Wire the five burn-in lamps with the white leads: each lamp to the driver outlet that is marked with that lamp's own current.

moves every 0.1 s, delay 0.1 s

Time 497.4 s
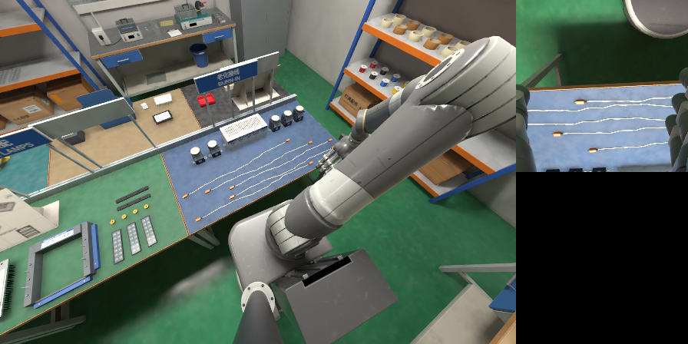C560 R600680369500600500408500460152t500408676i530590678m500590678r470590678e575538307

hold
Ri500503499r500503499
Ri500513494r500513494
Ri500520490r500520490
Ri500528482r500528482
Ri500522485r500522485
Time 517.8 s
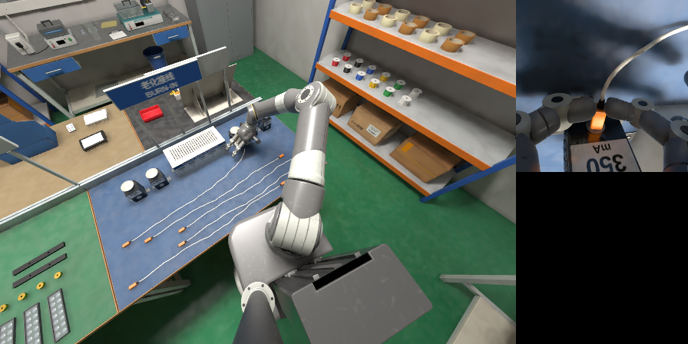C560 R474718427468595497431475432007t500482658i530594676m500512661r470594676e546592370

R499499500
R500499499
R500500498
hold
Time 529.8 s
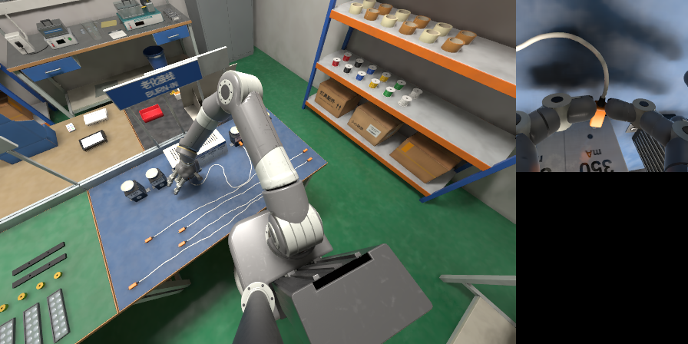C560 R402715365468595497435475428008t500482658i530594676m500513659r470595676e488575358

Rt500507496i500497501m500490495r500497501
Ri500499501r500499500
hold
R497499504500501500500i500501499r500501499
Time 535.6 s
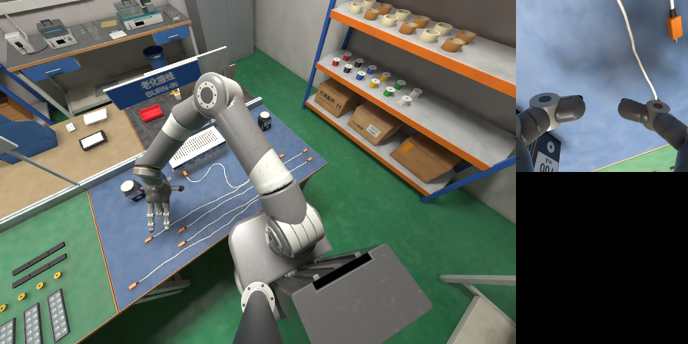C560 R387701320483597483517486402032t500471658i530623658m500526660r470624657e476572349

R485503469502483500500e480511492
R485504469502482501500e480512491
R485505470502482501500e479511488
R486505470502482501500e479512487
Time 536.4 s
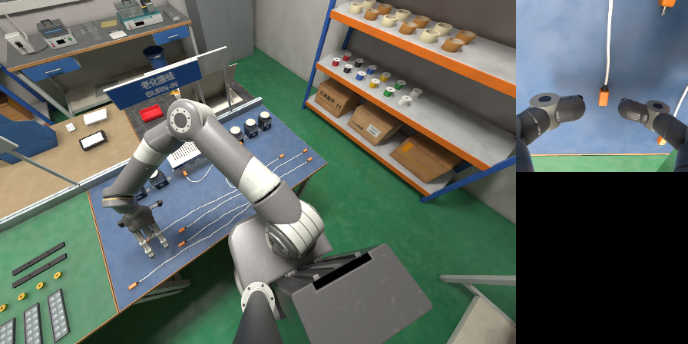C560 R375707293491598482566493426032t500471658i530623658m500526660r470624657e457583339

R491515483501491501500
R496511490
hold
hold
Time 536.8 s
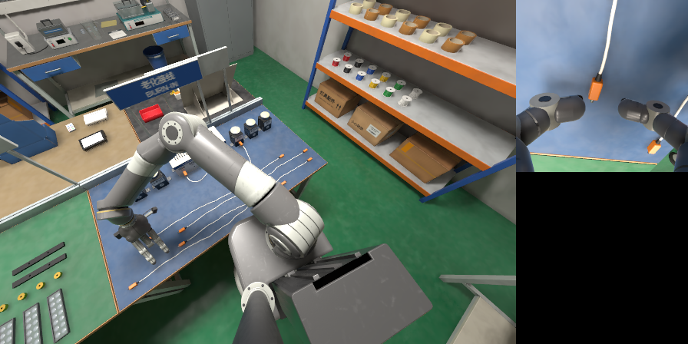C560 R371712286492598483575495434032t500471658i530623658m500526660r470624657e451588334

hold
R500508501t500504500i500502498m500496500
R500516502500499500500t500503499i500501499m500498499r500499501
R500519501t500504499i500497502m500496499r500494505
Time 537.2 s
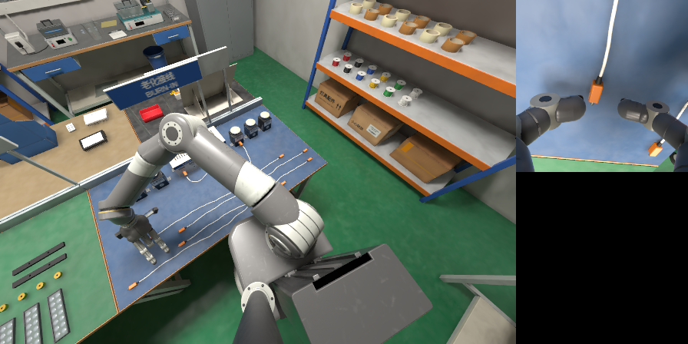C560 R371714287492598483575495434029t500473658i530623659m500525660r470624657e450589334

R499518501t500499500i500502498m500499500r500501500
R500516500t500501500i500501499m500497500r500498502
R500512500t500501501i500506495m500499501r500503497
R500506500t500501500i500504496m500498500r500501500
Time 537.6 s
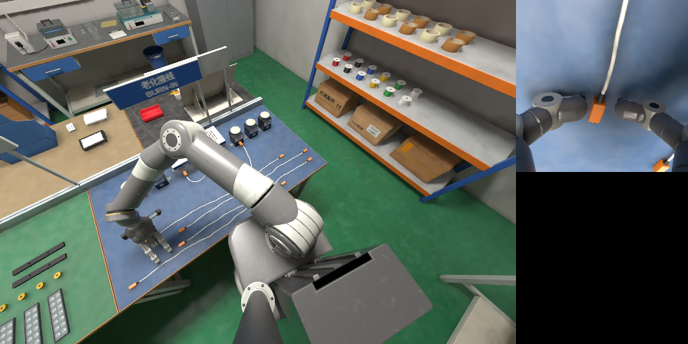C560 R371722287492598483575495434025t500474657i530620661m500522659r470623659e448595333

Rt500502500i500505496m500500501r500502498
R501500500
Rt500505500m500495500
Rm500495500
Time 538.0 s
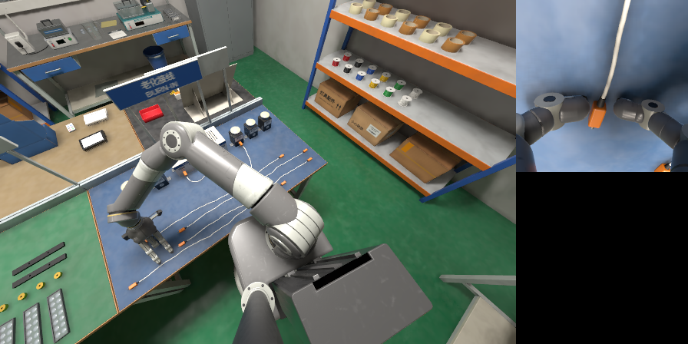C560 R371723287492598483575495434023t500476658i530622659m500522660r470624657e448596333

Rt500504500m500495500
Rt500503500m500495500
Rt500503500m500495500
Rt500503500m500495500
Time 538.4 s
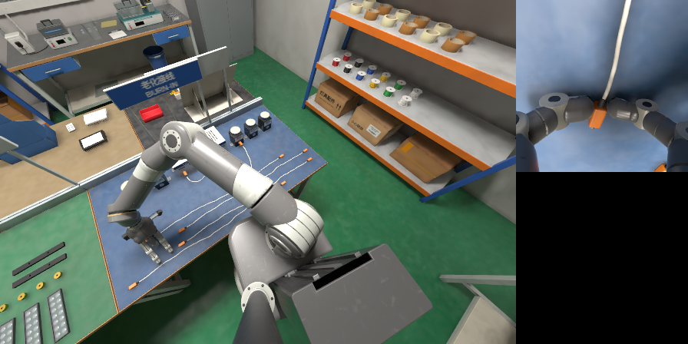C560 R371723287492598483575495434012t500480658i530623659m500516660r470624657e448596333

Rt500499500m500499499
Rt500501499i500499500m500497498r500496504
Ri500496503r500493506
Rt500503499i500495504m500495498r500493506
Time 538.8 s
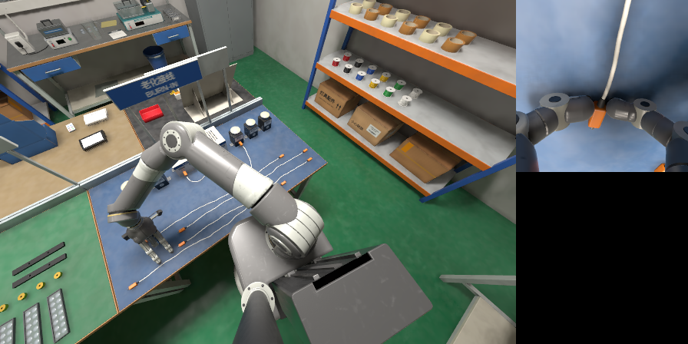C560 R371723287492598483575495434011t500480658i530620661m500514660r470623658e448595333

Ri500497502m500496498r500492506
Ri500498502r500492506
Rr500492506
R500493501500501501500t500506497m500491495
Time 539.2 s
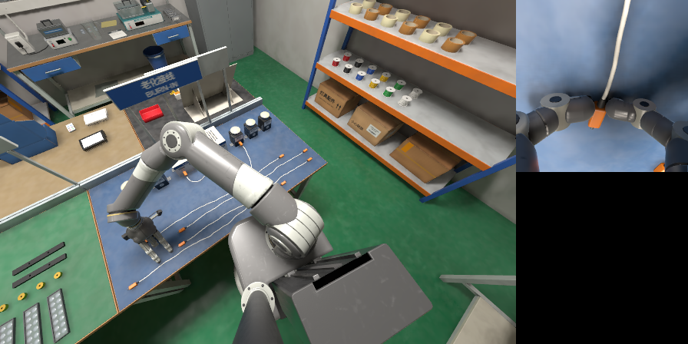C560 R371723287492598482575494434010t500481658i530615665m500514660r470614666e448596333

R501480503500503501500t500510495m500483491r500496502
R506471508500508500500t500514492i500498501m500478486r500497502
R513470516499514499500t500513493i500497502m500480489r500495503
R517474523498517499500i500497502m500480488r500492504
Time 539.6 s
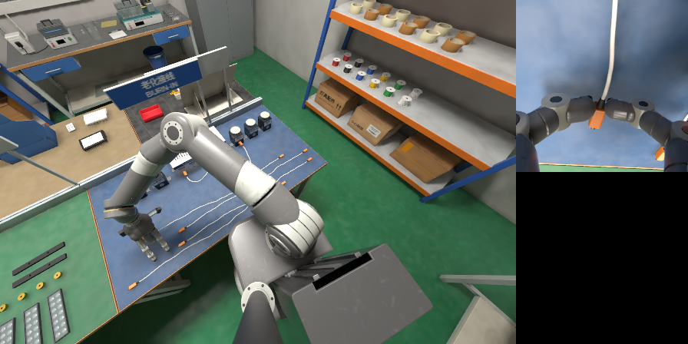C560 R373714290490598483569494427008t500481658i530611668m500513659r470608670e451589335

R520480528497517499500t500515491i500499500m500478486r500493504
R521485530497517499500r500494503e528484520
R522489532497517499500i500502499r500494503
R522492533498517499500
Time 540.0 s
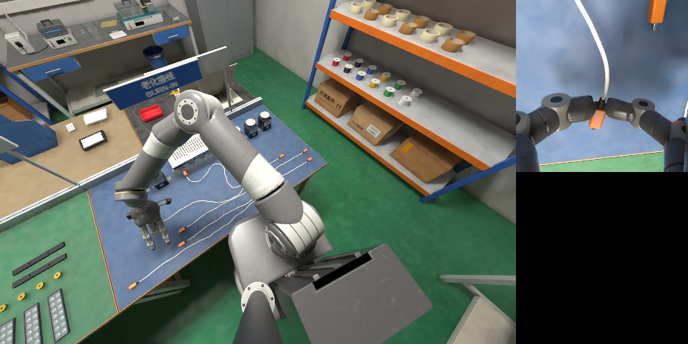C560 R382705302486598482546491412008t500482658i530604673m500513660r470600674e463579342

R523494533498518499500
R522496533497518499500i500503498r500497501
R522497534497517500500
R522498534498517500500
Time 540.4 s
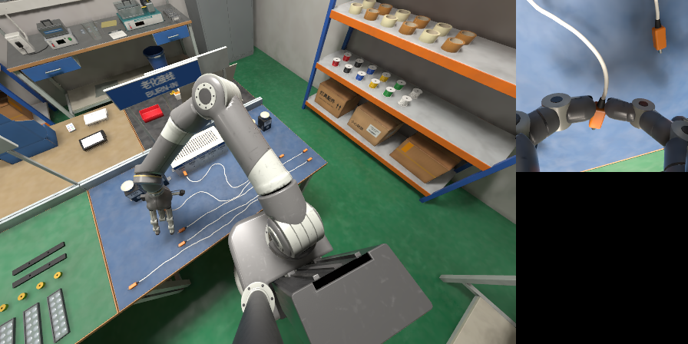C560 R391703317482597483521487403008t500482658i530607671m500513660r470595676e475572348

R522500534498517499500
R521501534498517500500
R520502535497517500500
R520503535498517501500
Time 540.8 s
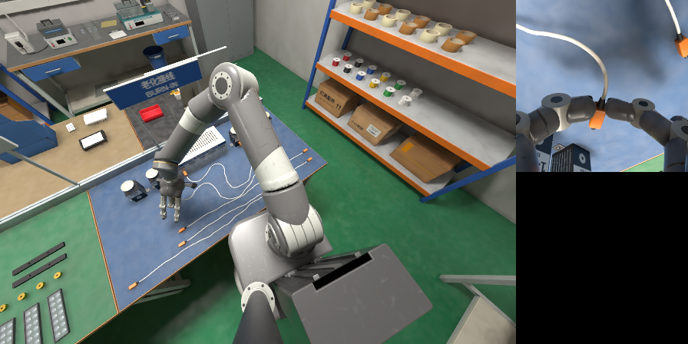C560 R401703332478596485494483402008t500482658i530606672m500513660r470594676e486568352

R519504535498518501500
R518505535498518501500
R518507536498517501500
R517508537498517501500
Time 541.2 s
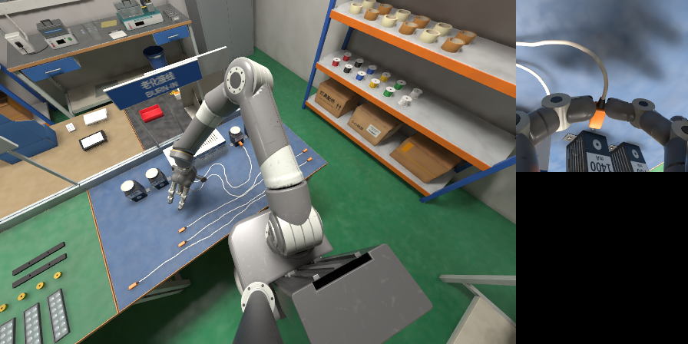C560 R409705348473596488468480407008t500482658i530606672m500513660r470594676e495567356

R515509537499518501500
R512512536499517502500
R509514536499517502500
R504515533499515501500
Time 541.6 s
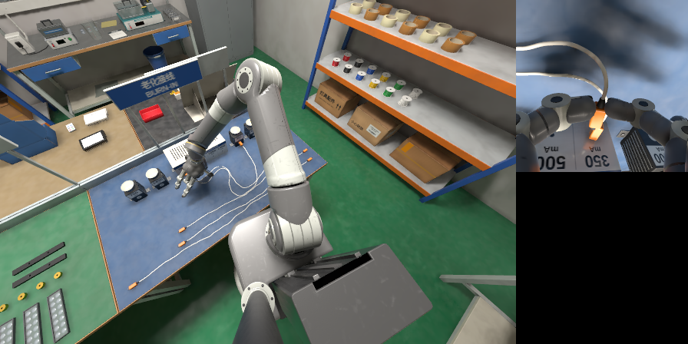C560 R415710365468595494445476420008t500482658i530606672m500513660r470594676e501569359

R499517527500510501500
R496513518500505501500
hold
R500500501
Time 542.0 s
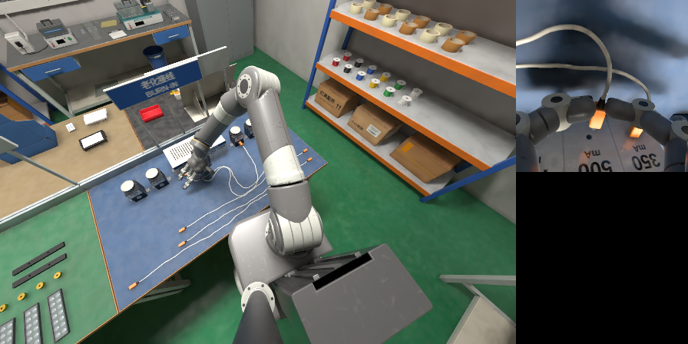C560 R414716375467594497435474428008t500482658i530606672m500513660r470594676e501576362

R500499499501500500500
hold
R500500500
hold
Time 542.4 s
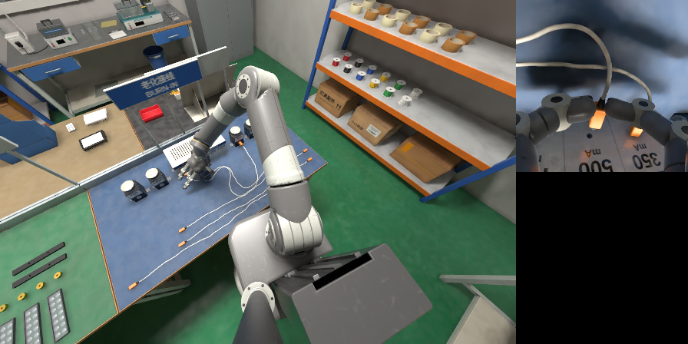C560 R414716375467594497435475428008t500482658i530606672m500513660r470594676e500575362

R499500502499501500500
R496501506
R495501509499501499500
R495500508
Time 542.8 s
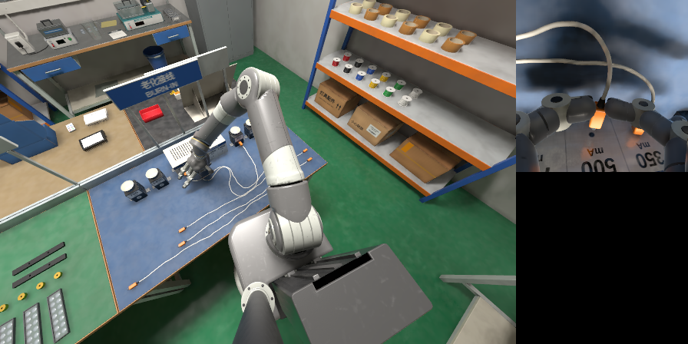C560 R413716376467594497434474429008t500482658i530606672m500513660r470594676e500577363

R495499506
R496500506
R496500506
R495499507
